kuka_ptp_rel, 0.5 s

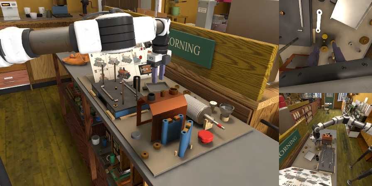R joints 17 98 -99 77 -80 83 -67, 810 212 132, 0 0 -100, 82 57 0, 38. Torso joints 662. Base. Camera 523 -588 494, 22 86 -46, 97 -24 2

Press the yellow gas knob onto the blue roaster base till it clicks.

PTP_REL {A1 -0.75, A2 -4.44, A3 -3.73, A4 -0.60, A5 -3.66, A6 -4.71, A7 2.93}
